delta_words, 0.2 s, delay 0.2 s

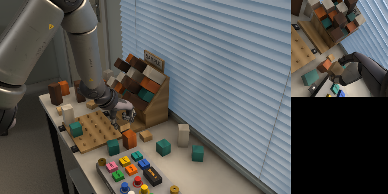R -76 549 746, 1 100 -1, 78 0 62, 31, tips 13 16 104, 20 60 105, 5 60 105, -9 35 48. Base. Camera 1390, 0 51 86, 100 0 0

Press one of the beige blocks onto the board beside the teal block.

R left 100 down 13 away 34 cw 4 close 15t501516496i500491498m500491497r500502498
